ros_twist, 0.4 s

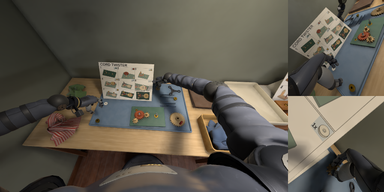R 712 -208 41, 0 0 -100, 98 17 0, 8, tips 15 34 124, 24 55 125, 6 58 125, -10 42 56, -22 41 51. L 470 258 145, 0 0 -100, -77 64 0, 42, tips 15 -18 124, 24 -75 126, 6 -75 125, -10 -40 66, -21 -39 60. Camera 124 -9 691, 60 -7 -79, -12 -99 0

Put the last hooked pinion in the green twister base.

right_twist: {linear: {x: 0.000, y: -0.001, z: 0.029}, angular: {x: 0.00, y: 0.00, z: 0.00}}
right_gripper: {position: 0.000}
right_thumb: {thumb_x: 0.000, thumb_y: 0.000, thumb_z: 0.000}
right_index: {index_x: 0.000, index_y: 0.000, index_z: 0.000}
right_middle: {middle_x: 0.000, middle_y: 0.000, middle_z: 0.000}
right_ring: {ring_x: 0.000, ring_y: 0.000, ring_z: 0.000}
right_little: {little_x: 0.000, little_y: 0.000, little_z: 0.000}
left_twist: {linear: {x: 0.000, y: 0.000, z: 0.000}, angular: {x: 0.00, y: 0.00, z: 0.00}}
left_gripper: {position: 0.042}
left_thumb: {thumb_x: 0.000, thumb_y: 0.000, thumb_z: 0.000}
left_index: {index_x: 0.000, index_y: 0.000, index_z: 0.000}
left_middle: {middle_x: 0.000, middle_y: 0.000, middle_z: 0.000}
left_ring: {ring_x: 0.000, ring_y: 0.000, ring_z: 0.000}
left_little: {little_x: 0.000, little_y: 0.000, little_z: 0.000}
